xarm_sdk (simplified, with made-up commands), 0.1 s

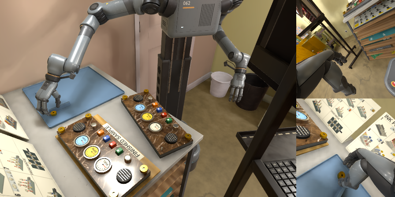R 264 -756 930, 0 -1 -100, 73 -68 1, 45, tips 16 16 123, 26 77 125, 6 77 125, -13 40 66. L 252 250 842, 0 0 -100, -87 50 0, 80, tips 17 2 123, 28 -94 124, 6 -95 125, -17 -96 121. Base. Camera 1065 -492 1533, -77 20 -60, 24 97 1
right.set_servo_cartesian([264.3, -755.6, 930.5, 179.7, 0.7, 47.1])
right.set_gripper_position(395)
right.move_thumb(16.5, 16.0, 123.4)
right.move_index(26.3, 77.0, 125.0)
right.move_middle(5.6, 77.1, 124.8)
right.move_ring(-13.1, 40.0, 66.3)
left.set_servo_cartesian([251.6, 250.3, 841.7, -179.9, -0.3, -119.9])
left.set_gripper_position(707)
left.move_thumb(16.6, 1.5, 123.4)
left.move_index(27.9, -94.4, 124.5)
left.move_middle(5.6, -95.2, 124.6)
left.move_ring(-17.0, -95.6, 121.1)
base.move(0.0, 0.0, 0.0)

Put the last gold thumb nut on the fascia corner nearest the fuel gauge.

right.set_servo_cartesian([257.5, -757.7, 922.3, 178.6, 0.4, 46.6])
right.set_gripper_position(303)
right.move_thumb(16.5, 21.0, 123.4)
right.move_index(25.3, 71.0, 125.0)
right.move_middle(5.6, 72.1, 124.8)
right.move_ring(-13.2, 39.9, 66.4)
left.set_servo_cartesian([251.7, 250.3, 841.7, -179.9, -0.3, -119.9])
left.set_gripper_position(711)
left.move_thumb(16.2, 1.4, 123.5)
left.move_middle(5.6, -94.5, 124.6)
left.move_ring(-16.5, -95.5, 121.1)
